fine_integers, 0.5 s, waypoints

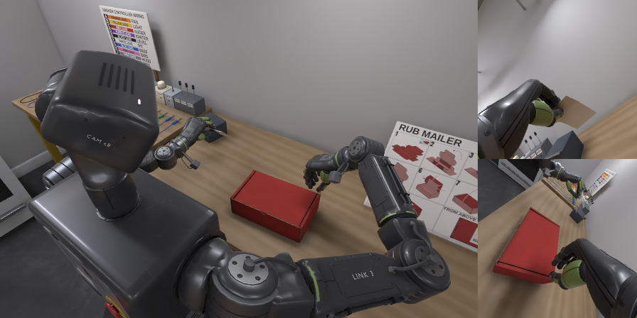R 527 -131 149, 4 4 -100, 14 99 5, 11, tips 15 34 124, 21 60 125, 4 60 125, -13 60 121, -28 62 109. L 561 312 184, 87 7 -49, -50 10 -86, 0, tips 16 -43 123, 21 -53 125, 4 -52 125, -12 -46 121, -28 -51 110. Base. Camera -103 -349 797, 60 49 -64, 59 -80 -6
52729,-13142,14889,2209,30921,710,1089,1501,3388,12431,2079,5955,12533,426,5998,12528,-1264,6030,12132,-2774,6197,10909,56117,31220,18396,-15083,15919,-7961,0,1556,-4314,12302,2081,-5343,12473,417,-5207,12533,-1175,-4558,12065,-2799,-5052,10954,0,0,0

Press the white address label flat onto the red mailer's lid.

53002,-12852,14660,2218,30911,710,1060,1515,3364,12465,2077,5914,12597,427,5957,12593,-1267,6037,12118,-2764,6242,10912,52823,19170,18751,-15274,15511,-7383,0,1556,-6014,11502,1991,-4061,11888,517,-4307,12033,-1172,-4546,12062,-2792,-5048,10954,-1,-4,-4
